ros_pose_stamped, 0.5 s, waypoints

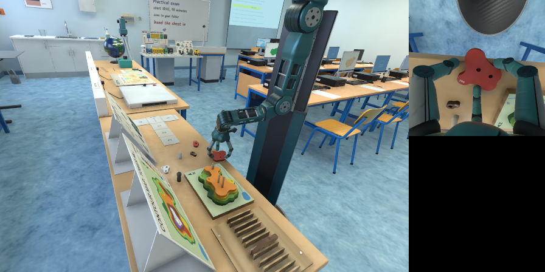R 209 -219 815, 0 0 -100, 82 57 0, 74, tips 0 -46 152, 39 22 152, -39 22 152. Base. Camera 1022 147 1407, -76 -43 -49, -53 85 7
pose: {position: {x: 0.2093, y: -0.2190, z: 0.8150}, orientation: {x: -0.462, y: -0.887, z: 0.001, w: 0.002}}
gripper: {position: 0.0740}
thumb: {thumb_x: 0.0000, thumb_y: -0.0464, thumb_z: 0.1524}
index: {index_x: 0.0388, index_y: 0.0224, index_z: 0.1520}
middle: {middle_x: -0.0387, middle_y: 0.0223, middle_z: 0.1518}
base: {forward: 0.0000, left: 0.0000, turn_left: 0.000}

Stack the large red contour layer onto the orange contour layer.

pose: {position: {x: 0.2088, y: -0.2187, z: 0.8143}, orientation: {x: -0.462, y: -0.887, z: 0.001, w: 0.003}}
gripper: {position: 0.0639}
thumb: {thumb_x: 0.0000, thumb_y: -0.0399, thumb_z: 0.1526}
index: {index_x: 0.0368, index_y: 0.0218, index_z: 0.1528}
middle: {middle_x: -0.0346, middle_y: 0.0203, middle_z: 0.1521}
